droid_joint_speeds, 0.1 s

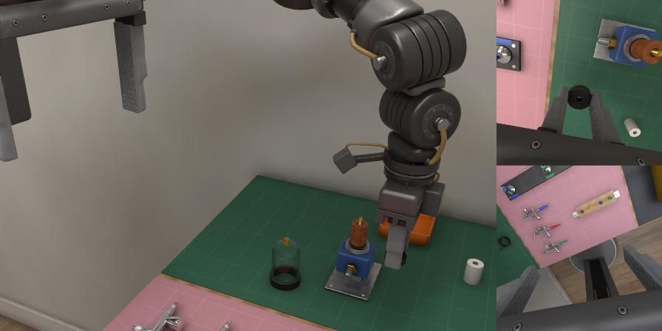R joints 148 -10 -131 96 -28 52 -156, 456 30 404, 0 0 -100, 0 -100 0, 110. L joints 96 39 -118 71 -69 12 133, 597 411 119, 0 0 -100, -17 99 0, 28. Torso joints 795. Camera 797 -192 553, -54 71 -45, 79 61 0

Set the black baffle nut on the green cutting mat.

[0.00, 0.02, -0.01, 0.02, 0.00, -0.01, -0.01, 0.00, -0.40, -0.16, -0.10, -0.33, 0.35, -0.02, -0.64, 0.84, 0.000]
